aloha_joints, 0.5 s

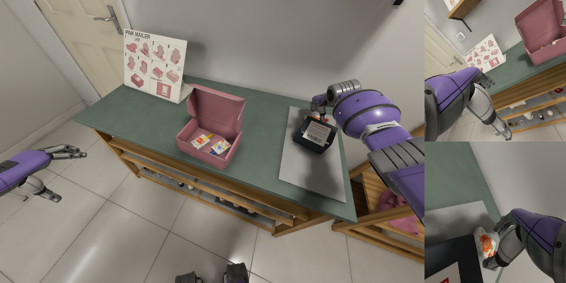R joints 75 46 -28 49 29 -50 -3, 619 -577 806, -7 -40 -92, 98 -18 0, 66, tips 15 6 125, 21 88 126, 4 86 126, -13 87 122. L joints -20 60 43 132 69 -43 0, 402 340 905, 25 -8 -97, -91 32 -26, 96, tips 15 12 123, 21 -105 124, 4 -106 125, -12 -107 122. Torso joints 395. Base. Head -9 52. Camera 173 -11 1267, 61 -9 -78, -15 -99 0
[-0.347, 1.050, 0.743, 2.303, 1.197, -0.755, 0.007, 1.00, 0.015, 0.012, 0.123, 0.021, -0.105, 0.124, 0.004, -0.106, 0.125, -0.012, -0.107, 0.122, 1.304, 0.803, -0.496, 0.851, 0.513, -0.879, -0.047, 0.68, 0.015, 0.006, 0.125, 0.021, 0.088, 0.126, 0.004, 0.086, 0.126, -0.013, 0.087, 0.122, 0.395, 0.000, 0.000, 0.000, -0.149, 0.902]

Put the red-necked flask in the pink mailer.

[-0.346, 1.050, 0.742, 2.303, 1.197, -0.755, 0.008, 1.00, 0.015, 0.012, 0.123, 0.021, -0.105, 0.124, 0.004, -0.106, 0.125, -0.013, -0.107, 0.121, 1.302, 0.756, -0.502, 0.741, 0.498, -0.783, -0.065, 0.62, 0.015, 0.009, 0.125, 0.021, 0.085, 0.125, 0.004, 0.085, 0.126, -0.013, 0.086, 0.122, 0.395, 0.000, 0.000, 0.000, -0.149, 0.901]
